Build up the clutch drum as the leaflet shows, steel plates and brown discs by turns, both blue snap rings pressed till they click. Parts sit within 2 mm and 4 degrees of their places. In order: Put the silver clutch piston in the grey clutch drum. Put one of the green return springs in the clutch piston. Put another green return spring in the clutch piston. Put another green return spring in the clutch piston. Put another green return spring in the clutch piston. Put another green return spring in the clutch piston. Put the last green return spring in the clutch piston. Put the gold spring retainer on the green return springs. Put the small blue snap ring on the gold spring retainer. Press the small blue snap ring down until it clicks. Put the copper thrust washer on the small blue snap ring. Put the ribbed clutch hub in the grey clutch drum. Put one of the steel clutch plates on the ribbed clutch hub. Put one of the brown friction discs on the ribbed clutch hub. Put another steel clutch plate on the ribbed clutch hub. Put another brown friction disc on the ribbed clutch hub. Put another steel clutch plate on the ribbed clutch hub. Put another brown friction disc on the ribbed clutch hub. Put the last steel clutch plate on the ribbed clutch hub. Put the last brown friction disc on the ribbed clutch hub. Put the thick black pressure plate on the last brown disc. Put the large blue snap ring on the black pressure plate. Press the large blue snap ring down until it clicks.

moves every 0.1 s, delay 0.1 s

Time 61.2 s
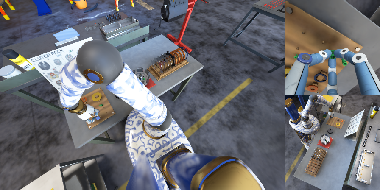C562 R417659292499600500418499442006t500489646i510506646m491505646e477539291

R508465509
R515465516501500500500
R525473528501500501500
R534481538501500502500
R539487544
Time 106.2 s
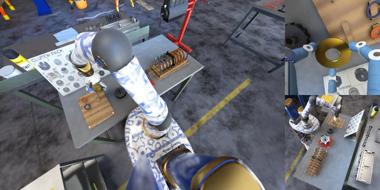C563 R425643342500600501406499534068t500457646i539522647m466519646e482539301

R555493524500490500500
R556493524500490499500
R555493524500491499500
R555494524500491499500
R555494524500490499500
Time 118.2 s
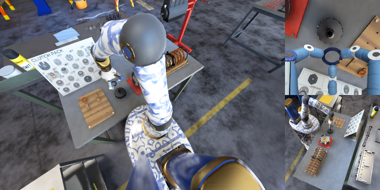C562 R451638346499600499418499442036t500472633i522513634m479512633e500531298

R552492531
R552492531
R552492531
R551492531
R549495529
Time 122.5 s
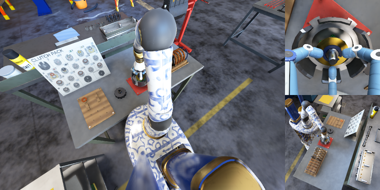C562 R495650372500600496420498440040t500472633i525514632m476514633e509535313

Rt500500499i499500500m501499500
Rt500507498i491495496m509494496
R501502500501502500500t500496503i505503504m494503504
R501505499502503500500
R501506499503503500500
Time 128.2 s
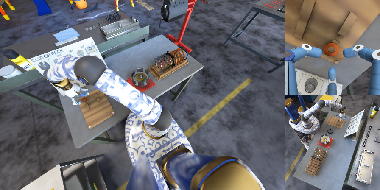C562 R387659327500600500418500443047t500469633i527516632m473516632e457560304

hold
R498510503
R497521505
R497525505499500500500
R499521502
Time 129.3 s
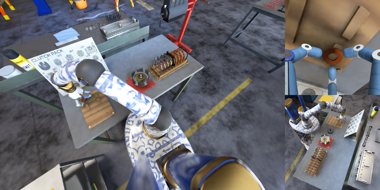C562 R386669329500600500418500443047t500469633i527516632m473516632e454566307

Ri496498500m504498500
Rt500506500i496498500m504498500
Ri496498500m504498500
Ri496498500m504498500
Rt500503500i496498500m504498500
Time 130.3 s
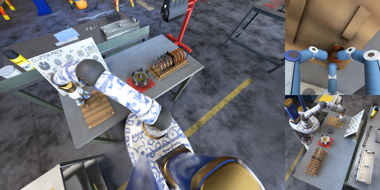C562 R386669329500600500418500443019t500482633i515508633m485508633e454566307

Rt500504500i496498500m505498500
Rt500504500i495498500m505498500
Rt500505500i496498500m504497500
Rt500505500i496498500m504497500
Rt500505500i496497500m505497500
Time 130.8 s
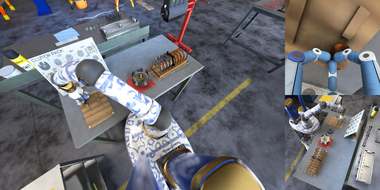C562 R386669329500600500418500443007t500487633i509505633m490506633e454566307

Rt500499500i496497500m505497500
Rt500500499i498499500m503499499
Rt500503498i498499498m503499497
Rt500505497i496499496m504498495
Rt500505498i496498497m505498496
Ri496498497
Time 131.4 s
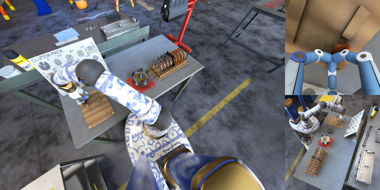C562 R386669329500600500418500443000t500491632i506503632m493503632e454566307

hold
R500493501
R500480500
R501470500
R502465500
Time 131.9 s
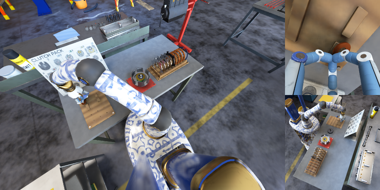C563 R386665329500600500418500443000t500492632i506503632m494504632e456564306

R507465503t500502499i498499499m503498498
R516464506
R529468511
R543477517
R552486521
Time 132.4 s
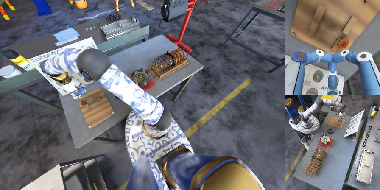C562 R393647331499600500418499443000t500492632i506504632m494504633e465553305

R556490522
R557492523
R558492523501500499500
R558493523
R558492523m502498498
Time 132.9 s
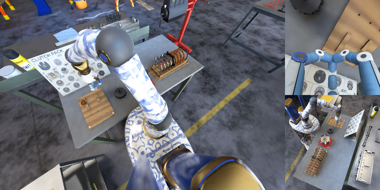C563 R422641343499600500418499443000t500492632i506504632m494504633e484539305

R557492524
R557492523
R558492523
R558492523
R557492523
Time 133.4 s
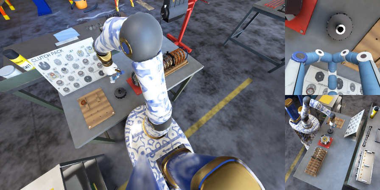C562 R452637355499600500418499443000t500492632i506504632m493504633e500533302

R557492523
R557493523
R556493523
R550500520
R541511517
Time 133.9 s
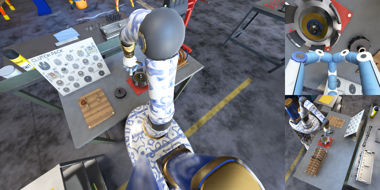C562 R483633367499600499418499443000t500492632i506504632m493504633e510530301

R527522512
R513527506m503498498e495506514
R504522502
R500511500501500500500
hold
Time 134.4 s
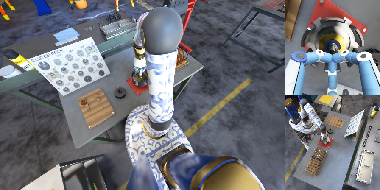C563 R496642373500600499418499443000t500492632i506504632m493504633e510533307

hold
hold
hold
R500501499500500501500
R501503498499500503500
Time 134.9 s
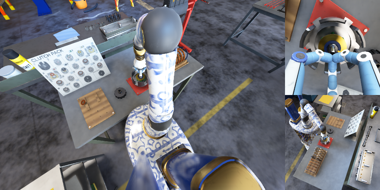C562 R496643372500600500418500443000t500492632i506504632m493504633e510533307

R501507498499500503500
R501511498500500502500
R500513499
R500515499500500501500i497498498m504498498
R499518499t500503499i496498498m504497497
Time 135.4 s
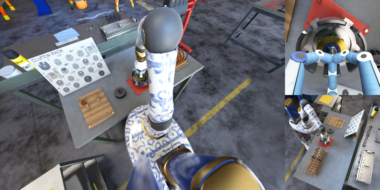C562 R496646372496600500418497443000t500492631i506504631m494504631e511533309

R499519499m504497499
R499519498
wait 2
R499510498
R499502498
R499495498
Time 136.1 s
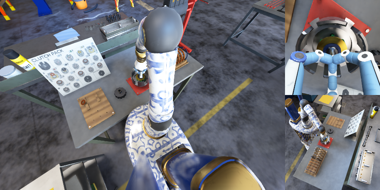C562 R496646372495600501418497443000t500492629i506504629m494504629e511533309

R499489499
R500490500
hold
R500499500
hold
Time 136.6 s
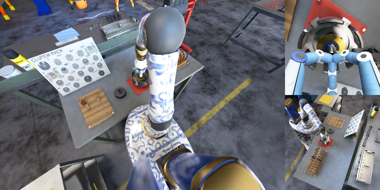C562 R496643371495600499418496443000t500492632i506503631m494503632e512532307

hold
R499484499
R495470498500501500500t500499500i500500499m501500498
R479472490500505500500t500488501i510506501m491506500
R461486482499509499500t500479502i519511501m482511500
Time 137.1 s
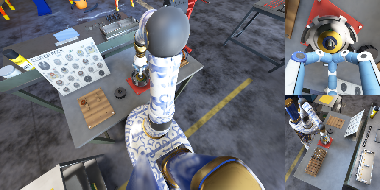C562 R494635371495600500417496444000t500491632i507504632m493504632e512531303

R449500478499511499500t500479501i519511501m481511501
R445509476500512499500t500487500
R444512474500513500500
R443512474499513500500
R443512475499513500500
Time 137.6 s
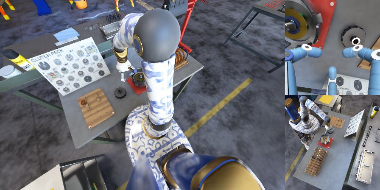C562 R467637358497600500407498463046t500468633i527515632m474515633e507530299

R443513475499513500500
R443513475500513500500
R444512475500513500500
R443512475499513500500
R444512475499513500500
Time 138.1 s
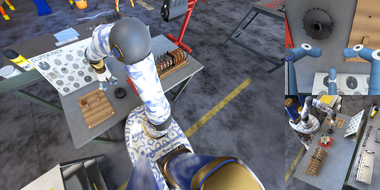C562 R436643345499600500401499486047t500468633i527516632m473515633e493535302

R443512475500513501500e463517498
R443512475500513501500e462520495
R443512475499513500500
R444512476499513500500
R446512477500513500500
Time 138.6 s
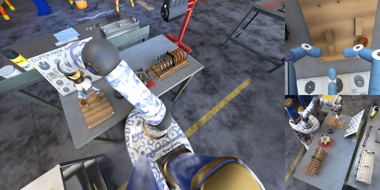C562 R405650331500600500401500510047t500468633i527516632m473515633e473545302

R450512478500512500500
R461515483500509501500
R475518490500505501500
R488512497500503501500
hold
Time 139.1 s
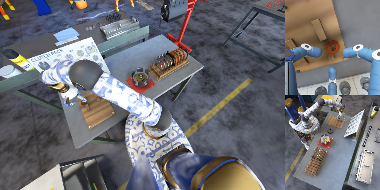C562 R385658322501600500403501526047t500468633i527516632m473515633e456560299

hold
hold
R500500500
hold
R500500500500497499500
R500501500500491497500
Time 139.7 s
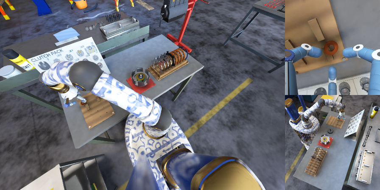C562 R385658322500600500403500526047t500468633i527516632m473515633e455561299

R499502500501487494500
R499503499501486493500
R498502499501485493500
R498502499501485493500
R499503499501485493500
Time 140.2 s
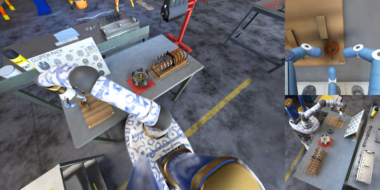C562 R384659322511599503401511502047t500468633i527516632m473515633e451566299

R499503499501485493500
R499502500501485493500
R499503500502485493500
R499503499502485493500
R499502498501485493500
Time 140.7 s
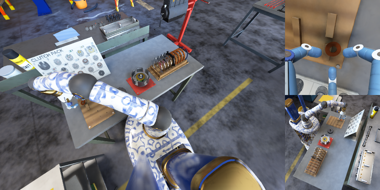C562 R384661322523597510406524475047t500468633i527516632m473515633e446574298

R499503499501485493500
R499503499501485493500
R499502499501485493500
R499502499501486494500
R499502499501490496500
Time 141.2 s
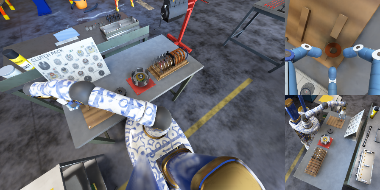C562 R384662322531593519420536451047t500468633i527516632m473515633e442582296

hold
hold
hold
R503509502
R505517504500500501500
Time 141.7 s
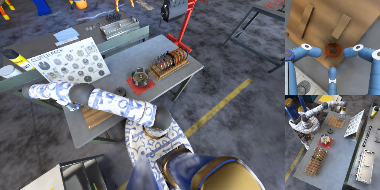C562 R383663321532592521425538447047t500468633i527516632m473515633e441584294

R506517504
R504512503
R502506501
hold
hold
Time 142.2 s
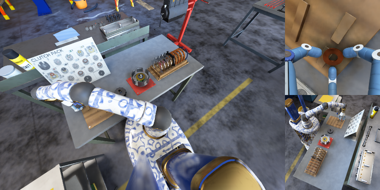C562 R385669323531593521424538447047t500468633i527516632m473515633e442584295

Rt500502500i498499500m503499500
Rt500504500i496498500m504498500
Rm504497500
Rt500503500i496498500m504497500
Rt500506500i496498500m504497500
Ri496497500m505498500
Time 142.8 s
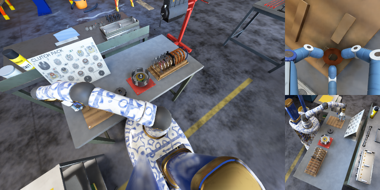C562 R385669323531593521424538447038t500472633i523514632m477513633e442584295

Rt500501500i498499500m502499500
Rt500501498i497498498m503498498
Rt500503497i495497496m505497496
Ri495497497
Rt500503498m505498497
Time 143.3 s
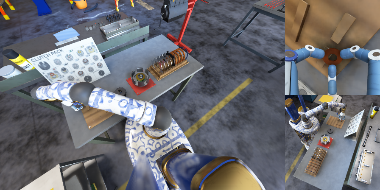C562 R385669323531593521424538447034t500474633i522513632m479511633e442584295

hold
hold
R501496500
R501492500
R500490501
R500490500
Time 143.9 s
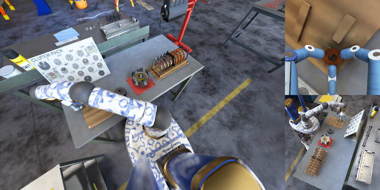C562 R385667323531593521424538447034t500474633i522513632m479511633e442583295

R500485500
R501478500
R502473501
R505470502
R511469505499500501500
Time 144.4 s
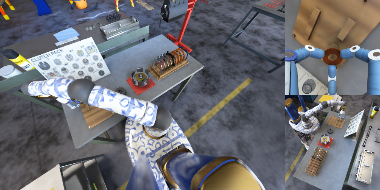C562 R386657323531593521424538447034t500474633i522513632m479511633e444578295

R520470509
R532476514498500502500
R541484517498500503500
R546489520498500504500
R547491521498500504500
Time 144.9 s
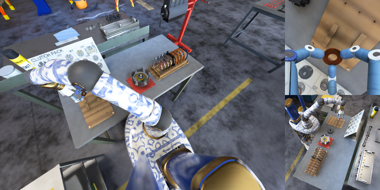C562 R401645330527595519423533446034t500474633i522513632m479511633e456559298

R548492522497501503500
R548493521497500503500
R548493521497500503500
R548493521497500503500e534478499
R548493522497500503500
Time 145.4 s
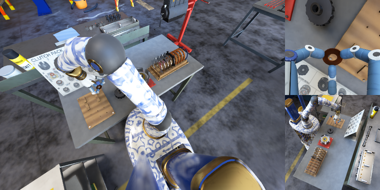C562 R426641341520597513420524444034t500474633i522513632m479511632e477542301

R547493521498500504500
R548492522498500504500
R548492522497500503500
R548493522497500503500
R547493522497501503500
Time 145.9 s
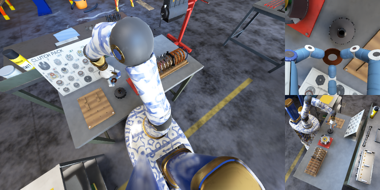C562 R451637353512599509419515443034t500474633i522513632m479511632e494534300

R547492521498501503500
R548492522498500504500
R548493521497500504500
R547493522497500503500
R546495522498500503500
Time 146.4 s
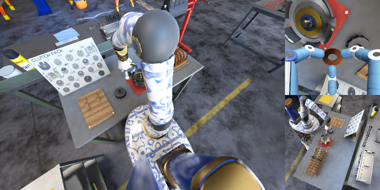C562 R477634364505600503418506443034t500474633i522513632m479511632e506530299

R544497520498500503500
R536507516498500503500
R526519512499500502500
R514526507
R505524503
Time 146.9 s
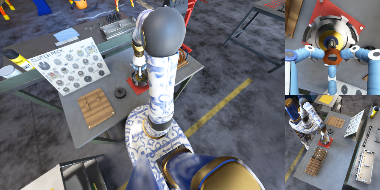C563 R495638372500600500418500443034t500474633i522513632m479511632e511531303

R501515500
R500506500500500500500
hold
R500499500
hold
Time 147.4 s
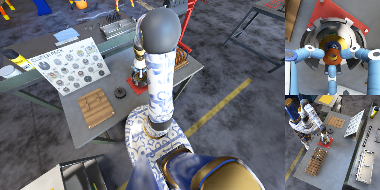C562 R496644373500600500418500443034t500474633i522513632m479511632e510533308

hold
hold
hold
R500499500
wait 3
R500501500500500499500
R499504499499500497500
R499508499499500497500
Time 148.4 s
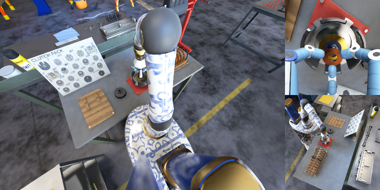C562 R496643373500600500418500443034t500474633i522513632m479511632e509533307

R499511500499500498500
R500513500
R500513500
R500510500
R500507500
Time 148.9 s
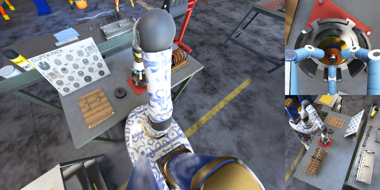C563 R496649372504600498418502443034t500474633i522513632m479511632e507535311

R500504500
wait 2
Rt500501500i497499499m503499499
Rt500501500i499500500m501500500
Rt500499500i501501500m499501500
Rt500498500i502501500m498501500
Rt500497500i503501500m497501500
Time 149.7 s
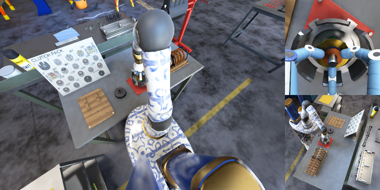C562 R496651372504600499418502443035t500473632i522513633m479512632e507535312

Ri502501500m497502500
hold
hold
R500492500m499501500
R500478500
R500465500
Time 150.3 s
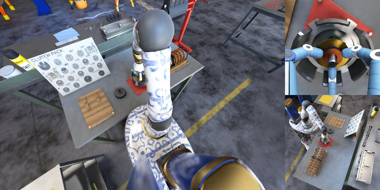C563 R496650372504600498418502443041t500471632i525514633m475514632e507535311

R500459500
R497457497
R492458493500502500500
R481470486500504500500
R468492477500506500500
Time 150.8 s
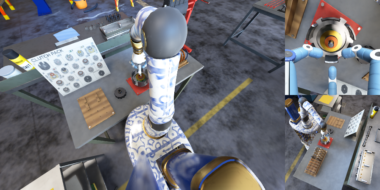C563 R494629371503600499417502444042t500470633i525514633m475514633e511530300

R460512472499507501500
R459524470500508501500
R459530470500508501500
R458532470500507502500
R459531471500507502500
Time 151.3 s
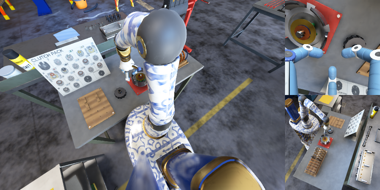C562 R474635357503600500411502455042t500471633i525514633m475514633e508530297

R461530472500507502500
R468528477500506501500
R479527485500504501500e480507506
R489521492500502501500
R496509496500501501500
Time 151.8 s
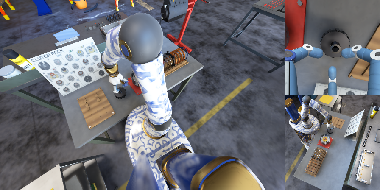C562 R456651344501600500406501465042t500471633i525514633m475514633e498533300

hold
hold
R500500501
R499507502
R499518503
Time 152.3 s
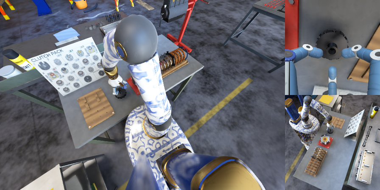C562 R455653343500600500406500466042t500471633i525514633m475514633e496533301

R498525503
R499525502
R500518500
R500508500
R500502500
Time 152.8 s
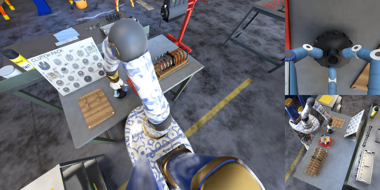C563 R455664344500600500406500466042t500471633i525514633m475514633e491537307

hold
hold
Rt500506500i495498500m504498500
hold
Rt500505500i495498500m504498500
Rt500503500i496497500m504498500
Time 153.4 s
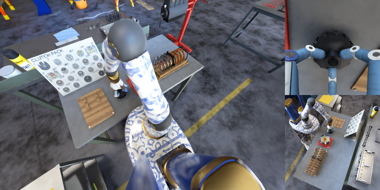C562 R455665344500600500406500466034t500476632i521512633m478513633e490538307

Rt500502500i500499500m504498500
Rt500503500m504497500
Rt500503500m504497500
Rt500499500m504497500
Rm504498500
